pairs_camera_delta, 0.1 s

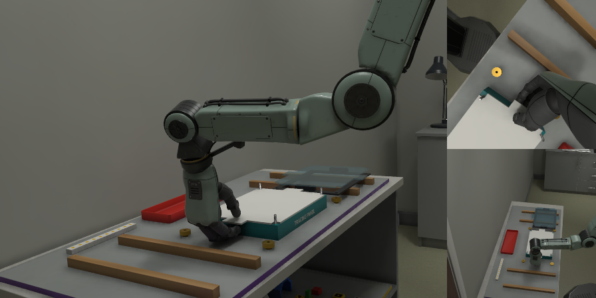R 20 157 1104, 48 44 76, -26 90 -35, 18, tips 19 38 149, 31 74 150, 8 74 150, -13 48 80. Base. Camera 370, -6 -99 -15

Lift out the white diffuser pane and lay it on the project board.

position x=+1 y=-1 z=+0 rotation rx=+0.0 ry=+0.0 rz=-0.1 grip=-1 thumb thumb_x=+0 thumb_y=+1 thumb_z=+0 index index_x=+0 index_y=-1 index_z=+0 middle middle_x=+1 middle_y=+0 middle_z=+0 ring ring_x=+0 ring_y=+0 ring_z=+0 | base forward=+0 left=+0 turn_left=+0.0
